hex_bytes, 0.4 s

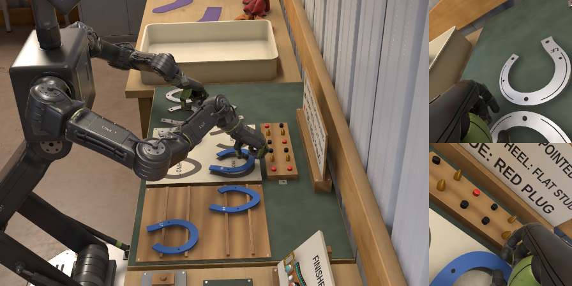R 76 1057 1541, -1 100 -1, 100 1 2, 8, tips 18 30 107, 18 61 108, 6 45 63, -10 42 56, -22 41 51. L -110 1073 1906, 0 100 -1, -81 0 -58, 17, tips 17 -25 106, 17 -69 108, 6 -43 74, -10 -40 66, -21 -39 60. Base. Camera 1076, -2 54 84, 100 4 0

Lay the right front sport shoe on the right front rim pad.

7FF7FC81083D8337E2FFF8008008008008008008008008008008008008008008007FF7F381D7FB8017C6D46800800800800800800800800800800800800800800800800800800
